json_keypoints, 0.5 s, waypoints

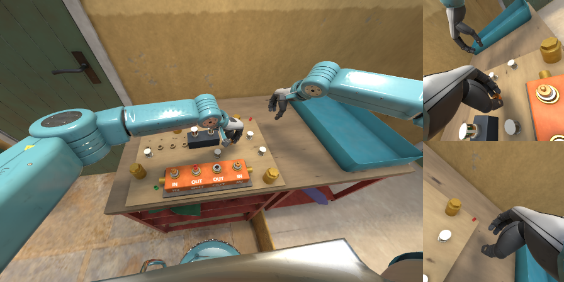R 584 -334 149, 0 0 -100, 100 -8 0, 38, tips 15 20 124, 24 73 125, 6 73 126. L 496 -134 100, 1 0 -100, -52 86 -1, 13, tips 15 -32 125, 24 -59 126, 6 -62 126. Base. Head -8 51. Camera 160 -10 535, 62 -8 -78, -13 -99 0
{"right": {"points": [584.0, -334.7, 269.3, 554.8, -331.9, 149.4, 612.4, -336.4, 149.2], "thumb": [15.1, 20.3, 124.4], "index": [24.2, 73.0, 125.4], "middle": [6.0, 73.4, 125.8]}, "left": {"points": [494.9, -133.4, 219.7, 487.3, -119.2, 99.6, 504.6, -147.8, 99.8], "thumb": [15.3, -32.0, 124.6], "index": [23.7, -58.8, 125.7], "middle": [6.4, -61.9, 125.6]}, "base": [0.0, 0.0, 0.000], "head": [-0.132, 0.893]}

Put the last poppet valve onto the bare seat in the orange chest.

{"right": {"points": [672.8, -294.6, 221.3, 649.7, -291.4, 101.3, 696.0, -297.0, 101.3], "thumb": [15.1, 26.3, 124.4], "index": [24.2, 67.7, 125.4], "middle": [6.0, 67.4, 124.8]}, "left": {"points": [426.9, -82.7, 237.1, 421.6, -74.0, 117.1, 431.7, -91.3, 117.1], "thumb": [15.8, -38.5, 122.6], "index": [23.1, -56.1, 124.8], "middle": [6.4, -57.9, 123.6]}, "base": [0.1, 0.0, 0.000], "head": [-0.131, 0.892]}
